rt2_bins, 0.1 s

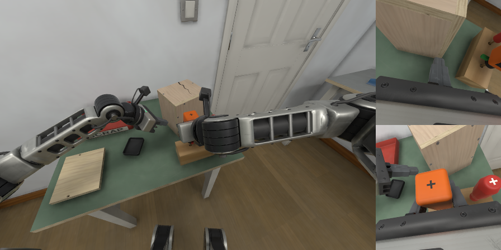R 419 12 167, 71 29 -64, 37 -93 0, 42. L 479 118 117, 48 -53 -70, -75 -66 -1, 0. Base. Head 3 46. Camera 121 4 475, 70 3 -72, 5 -100 0

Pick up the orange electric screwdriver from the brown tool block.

0 128 128 128 128 128 128 181 128 128 128 128 128 128 255 128 128 128 128 128
